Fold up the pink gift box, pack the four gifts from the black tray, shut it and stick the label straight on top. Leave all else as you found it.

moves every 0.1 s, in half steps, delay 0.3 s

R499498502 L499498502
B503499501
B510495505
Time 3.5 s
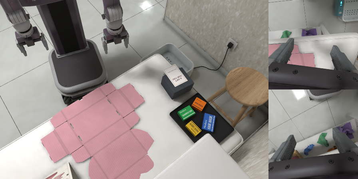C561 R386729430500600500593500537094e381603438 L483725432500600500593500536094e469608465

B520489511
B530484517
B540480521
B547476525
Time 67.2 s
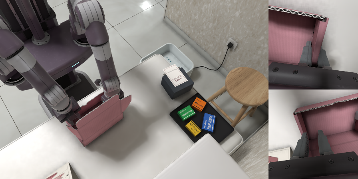C561 R445739347506600499578496562026e402635374 L482760370500600500578500562013e465645405

R499560502501500498500
R497534500
R498522499
R500518500
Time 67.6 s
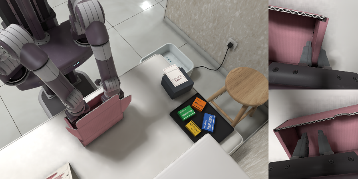C561 R446758350499600500578501562026e413644369 L482760370500600500578500562013e465645405

R500512500
hold
hold
L500500500500500500500
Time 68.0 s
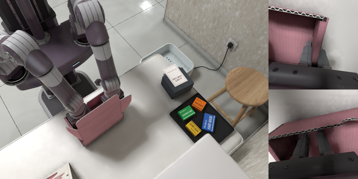C561 R446761350500600500578500562026e414646368 L482760370500600500578500562013e465646405

hold
hold
hold
L500500500500500500512
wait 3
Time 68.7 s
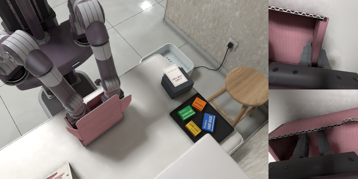C561 R446761350500600500578500562026e414646368 L482760370500600500578500562026e465646405

L500494500
L500466500500502500500
L500432503
L511408509499500502500
L529400512493500502500
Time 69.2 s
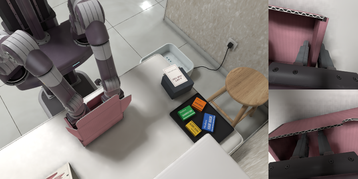C561 R446761350500600500578500562026e414646368 L482757370500600500578500562025e465644407

L562418518486500505500
L594442522481500505500
L610462504476500505500
L609474476475500503500
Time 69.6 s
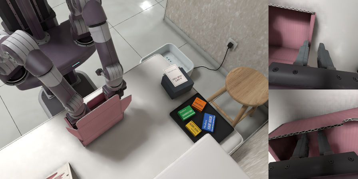C561 R446761350500600500578500562026e414646368 L488739373499600494579505562025e463634419

L579482440477500500500
L541486418480498497500
L496492449485498496500
L466496499
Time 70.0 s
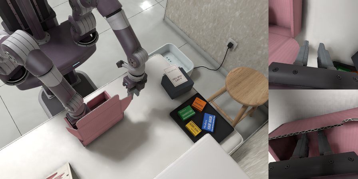C561 R446761350500600500578500562026e414646368 L509732368495597477578518560025e473636422

L446496524
L439498526500500500500
L440500519
L439500514
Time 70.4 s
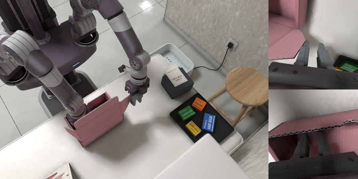C561 R447761349501600500579500562024e414646368 L505731365497596471578521559024e470635423

L439498504498500499500
L439498494497500498500
L443498482495500496500
L453498479
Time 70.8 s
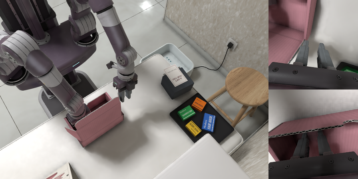C561 R447761349501600500579500562025e414646368 L492732368498596470578520559025e463631427

L476498522504500501500
L503500575514502505500
L534506600524502505500
L563512596530500500500
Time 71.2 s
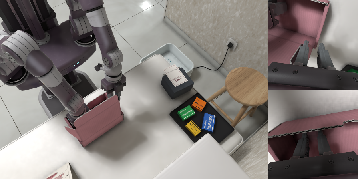C561 R447761349501600500579500562025e414646368 L483732367500595470578519559025e458630428

L580518586535500497500
L584520577536500495500
L558514552525500497500
hold
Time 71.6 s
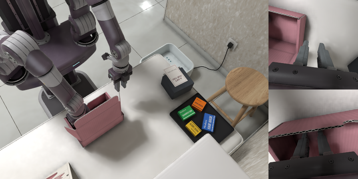C561 R447761349501600500579500562025e414646368 L494734386498599489579508561025e462630431

L504500505
hold
hold
R496504505e507500498 L502492501e501490498
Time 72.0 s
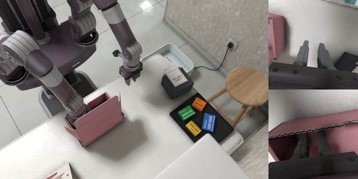C561 R447761349501600500579500562025e414646368 L502736392499600500579501562025e467631429

R496490505e507486498 L499478502e501476498
R498470503e505468496 L499462502e500462500
R499450502e500452500 L499448502e499454502
R499440502e496448502 L499440502e498450503
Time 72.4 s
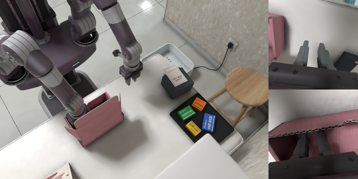C561 R446760349500600500579500562026e415645368 L502734392500600500579500562025e467629429

R499446502e496450502 L497446500e499452502
R497452500e500454500 L497452500e501454498
R498456499e501456498 L499456502e502456497
R500456500e501458498 L499458502e502456497
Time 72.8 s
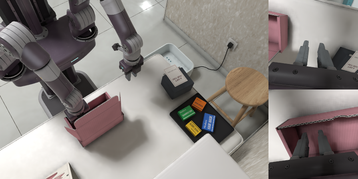C561 R446749350500600500579500562026e414634368 L502722393500600500579500562025e466619430

R499464502e505464496 L499466502e504460495
R499478502e508476496 L497478500e505472494
hold
hold
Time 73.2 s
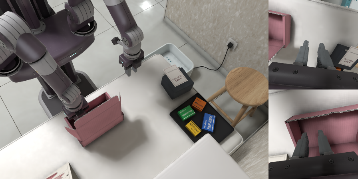C561 R446740350500600500579500562026e414625368 L502714393500600500579500562025e466610429

hold
hold
hold
R456480479504514495518
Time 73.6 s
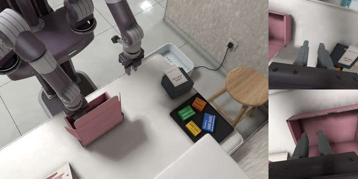C561 R447740350500600500579500562026e415624368 L502713393500600500579500562025e467608429

R412462457507530490500
R395456447508546483500
R399460445507556480500
R406464435511560483500
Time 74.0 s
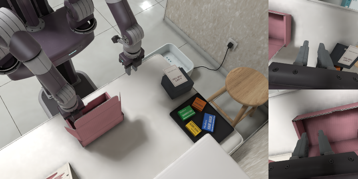C561 R438736345504600503584495553044e407619365 L502713393500600500579500562025e467608429

R414468424515560484500
R420470413517558485500
R421472409518558486500
R421472406518558486500
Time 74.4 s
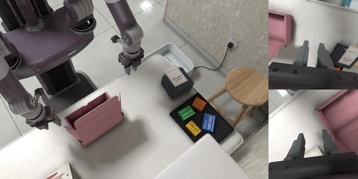C561 R419728331520598506597479513044e388614359 L502713393500600500579500562025e467608429

R422472405518558486500
R423472403518558486500
R428474410517554488500
R454482442510534493500
